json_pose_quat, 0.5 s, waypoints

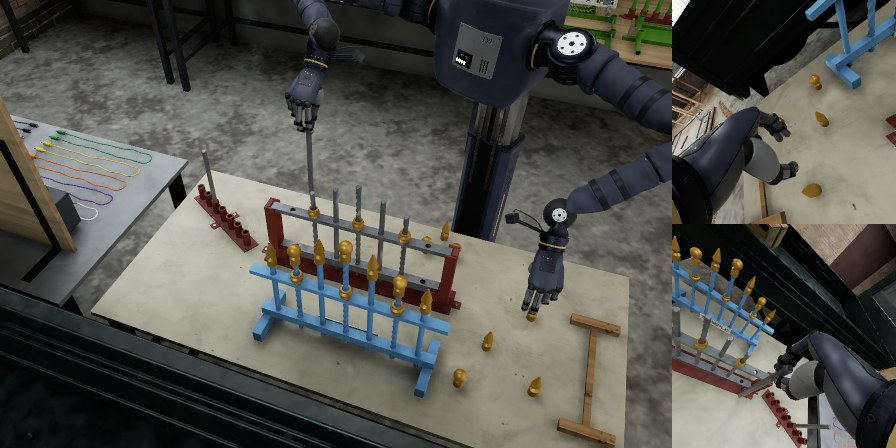R 544 -191 425, 9 2 -100, 96 28 9, 5, tips 15 37 124, 24 55 125, 6 58 125, -10 43 56, -22 41 51. L 420 419 143, 0 0 -100, -91 -42 0, 40, tips 15 -19 124, 24 -74 125, 6 -74 125, -10 -40 66, -21 -39 59. Base. Camera 1343 652 1252, -51 -48 -71, -68 73 -1
{"right": {"position": [0.544, -0.191, 0.425], "rotation": [0.028, 0.598, 0.800, 0.035], "gripper": 0.005, "thumb": [0.015, 0.037, 0.124], "index": [0.024, 0.055, 0.125], "middle": [0.006, 0.058, 0.125], "ring": [-0.010, 0.043, 0.056], "little": [-0.022, 0.041, 0.051]}, "left": {"position": [0.420, 0.419, 0.143], "rotation": [0.003, 0.841, -0.540, 0.000], "gripper": 0.040, "thumb": [0.015, -0.019, 0.124], "index": [0.024, -0.074, 0.125], "middle": [0.006, -0.074, 0.125], "ring": [-0.010, -0.040, 0.066], "little": [-0.021, -0.039, 0.059]}, "base": [0.000, 0.000, 0.000]}

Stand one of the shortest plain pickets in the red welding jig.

{"right": {"position": [0.494, -0.083, 0.453], "rotation": [0.022, 0.481, 0.876, 0.038], "gripper": 0.000, "thumb": [0.015, 0.049, 0.120], "index": [0.022, 0.049, 0.123], "middle": [0.006, 0.053, 0.123], "ring": [-0.010, 0.042, 0.057], "little": [-0.021, 0.041, 0.052]}, "left": {"position": [0.419, 0.419, 0.143]}, "base": [0.000, 0.000, 0.001]}
